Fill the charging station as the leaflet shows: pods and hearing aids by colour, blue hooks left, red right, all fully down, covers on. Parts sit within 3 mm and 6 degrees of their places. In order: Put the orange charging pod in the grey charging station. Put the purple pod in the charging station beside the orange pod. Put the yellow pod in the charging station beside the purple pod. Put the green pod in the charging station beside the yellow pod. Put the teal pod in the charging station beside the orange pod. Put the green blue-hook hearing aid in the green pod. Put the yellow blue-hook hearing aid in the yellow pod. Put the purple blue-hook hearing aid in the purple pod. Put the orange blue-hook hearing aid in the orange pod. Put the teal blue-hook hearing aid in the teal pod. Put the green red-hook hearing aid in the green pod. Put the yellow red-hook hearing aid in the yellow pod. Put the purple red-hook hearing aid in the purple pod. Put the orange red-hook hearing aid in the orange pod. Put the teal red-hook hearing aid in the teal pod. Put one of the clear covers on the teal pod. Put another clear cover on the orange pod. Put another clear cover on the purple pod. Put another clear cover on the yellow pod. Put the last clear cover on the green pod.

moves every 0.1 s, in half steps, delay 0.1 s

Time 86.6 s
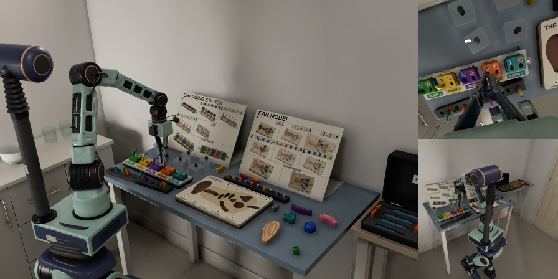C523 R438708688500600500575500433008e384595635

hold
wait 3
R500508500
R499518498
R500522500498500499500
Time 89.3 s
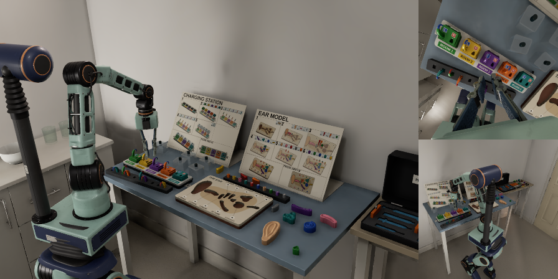C523 R423700691501600499599499516018e382591625

R437500512500394500500
R437500512500394500500
R437500512499394502500
R437500514499394502500
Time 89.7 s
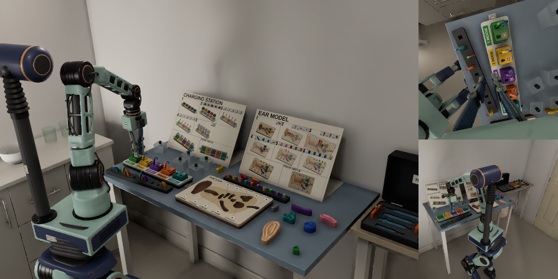C523 R409700694501600500556500583018e381590621

R437500514501396502500
R437500512501396502500
R437500512500394500500
R437504514500394500500
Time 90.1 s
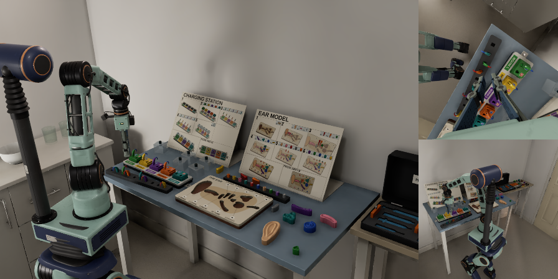C523 R395700696500600499480501598018e380590620

R443516512501404502500
R453536509501420502500
R467546507501442502500e488508524
R482544503501470502500
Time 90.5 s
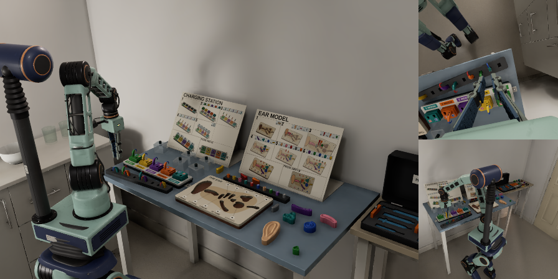C523 R383706699500600500423501564018e379590623

R494532500501490502500
R498518501
R498508501502500499500
hold
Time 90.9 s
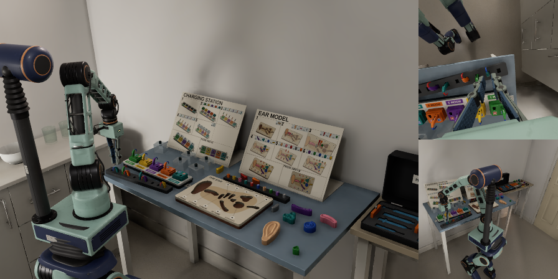C523 R382712699500600500418500557018e377592627

R502500499500500500500
hold
R500500500
hold
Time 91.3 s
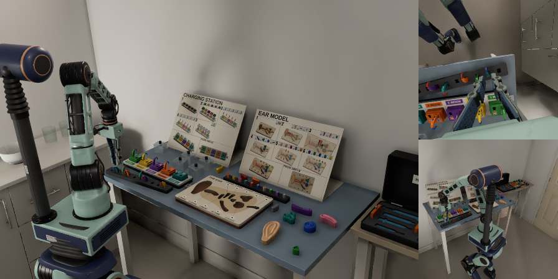C523 R382712699500600500418500557018e377592627

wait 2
R501518502
R501534502
R501536502
R502524499
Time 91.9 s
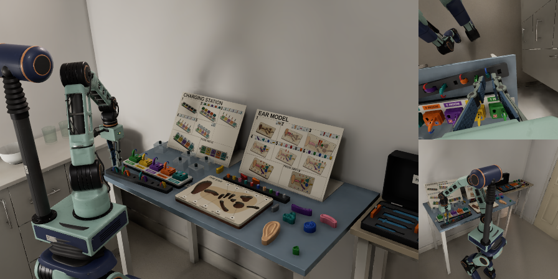C523 R382716699500600500418500557018e377593630

R502514499
hold
hold
hold
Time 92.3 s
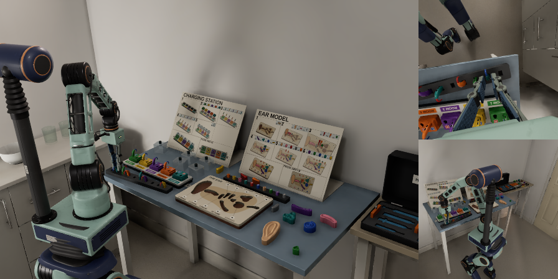C523 R382719699500600500418500557018e377593632

R500500500500502500482
hold
R500500500500500500500
hold
hold
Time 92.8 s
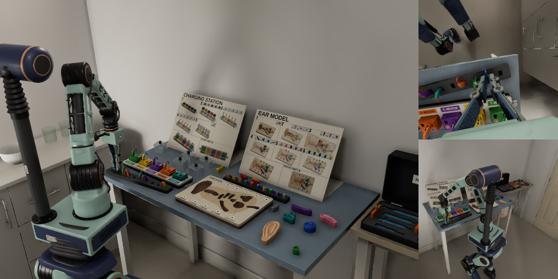C523 R382719699500600500419500558008e377593632

hold
R500490500
R500476500
R504452499500506500500
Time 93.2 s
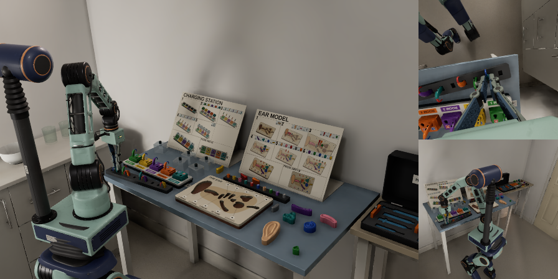C523 R382718699500600500418500558008e377593631

R513428494500520500500
R534430488500544500500
R559460479498576501500
R574488477498598501500
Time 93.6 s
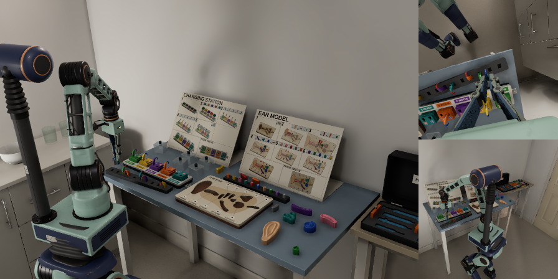C523 R386705698500600501430500571008e379590622

R578498474498604501500
R580500473500604500500
R578500474499602498500
R578500474498604499500
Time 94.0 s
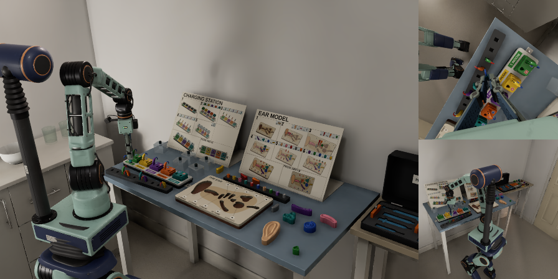C523 R405704692499600500508500600008e382590619

R578500474498604499500
R578500474499604498500e503502510
R578500474499604498500
R576500474500602500500
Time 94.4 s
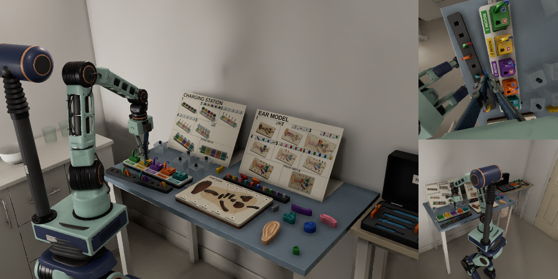C523 R420704687500600500570500571008e383590620

R580502473500604500500
R580500473499604498500
R578500474499604498500
R572504475499598498500
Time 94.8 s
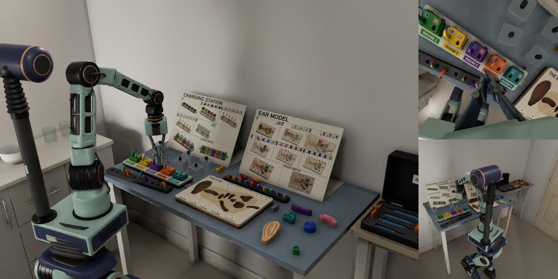C523 R437704681499600500600501501008e385591624

R563508480499582498500
R548512484499562498500e506514534
R530518489500542500500
R515518494500522500500
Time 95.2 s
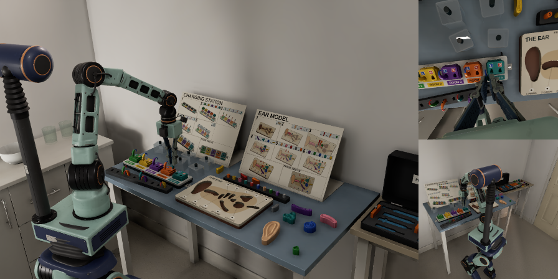C523 R450705676500600500581500442008e388594631

R508512498499508498500
R502506499
R498502501500500500500
hold
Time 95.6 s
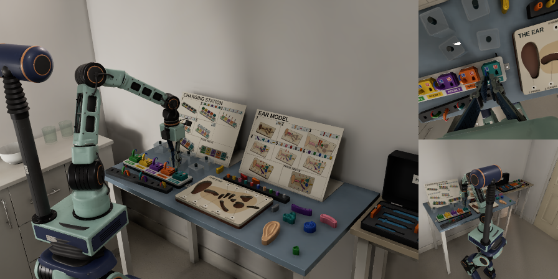C523 R453708676500600500575499434008e388595634

R500500500
hold
hold
R500508500500502500500
R499518498
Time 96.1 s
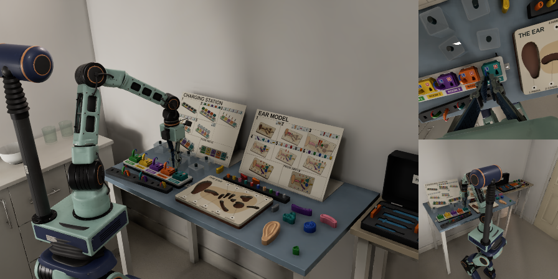C523 R453709676500600500574500433008e389595635

R499522498
R500520500
R500516500
R500512500
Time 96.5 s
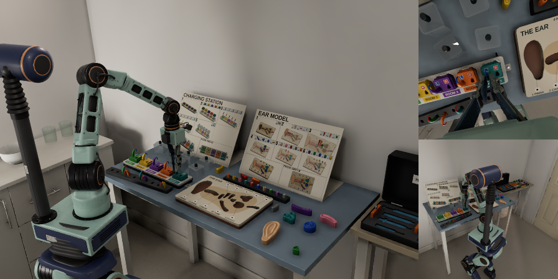C523 R452713675500600499574500433008e389596637

hold
hold
R501504502500500500510
hold
